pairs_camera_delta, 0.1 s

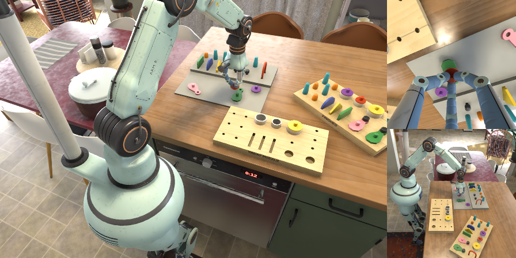R 174 -193 1095, 6 68 73, -23 -70 67, 10, tips 0 -12 146, 12 7 146, -11 7 146. Base. Camera 1690, -6 -68 -73

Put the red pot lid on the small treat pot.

position x=+30 y=+26 z=-36 rotation rx=-0.1 ry=+3.0 rz=+3.7 grip=-10 thumb thumb_x=+0 thumb_y=+4 thumb_z=-2 index index_x=-6 index_y=-3 index_z=-3 middle middle_x=+6 middle_y=-4 middle_z=-3 | base forward=+0 left=+0 turn_left=+0.0
